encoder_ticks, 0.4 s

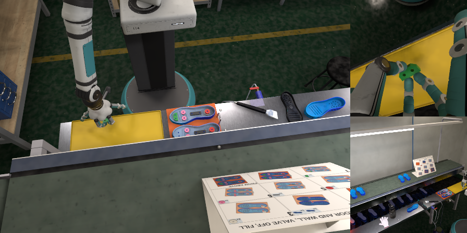R joints 32 47 111 0 22 -44, 462 -253 52, 0 0 -100, 98 19 0, 19, tips 0 -19 146, 104 -34 137, 10 14 146, -10 14 146, -105 -34 136. Torso joints 764. Base. Camera 962 5 1035, -43 6 -90, 14 99 0
2416,2580,3312,2054,2297,1553,19,0,-19,146,104,-34,137,10,14,146,-10,14,146,-105,-34,136,764,0,0,2048

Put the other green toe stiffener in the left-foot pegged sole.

2281,2523,3349,2053,2322,1426,5,0,-15,144,102,-33,138,9,12,144,-8,12,144,-99,-32,140,764,0,0,2048
